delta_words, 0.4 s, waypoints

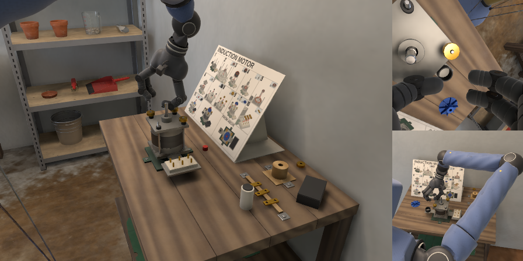R -124 376 902, -38 91 16, -85 -41 34, 32, tips 0 -31 160, 15 23 160, -15 23 160. Base. Camera 542, 0 47 88, 100 0 0

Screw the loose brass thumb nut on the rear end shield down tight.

R right 10 down 8 away 26 tipleft 2 close 4t500504501i500500500m500500500 B500500500
